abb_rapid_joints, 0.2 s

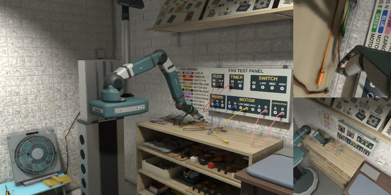R joints -82 59 98 -40 -66, 177 666 37, 63 51 -59, -63 78 0, 1, tips 15 36 124, 16 58 126, 6 45 64. Torso joints 660. Base. Camera 1320 -799 457, -77 63 -14, 64 77 -1
MoveAbsJ [-82.1,59.4,98.0,-39.6,-66.2], vmax, fine, tool0;
g_MoveTo 0.9;
Set_thumb [15.0,35.6,124.3];
Set_index [16.2,58.4,125.6];
Set_middle [6.1,44.5,64.0];
Set_torso [660.2];
Set_base [0.0,0.0,0.0];

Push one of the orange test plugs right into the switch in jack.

g_MoveTo 0.0;
Set_thumb [15.9,41.8,122.9];
Set_index [17.0,52.5,124.0];
Set_middle [6.0,44.5,63.8];
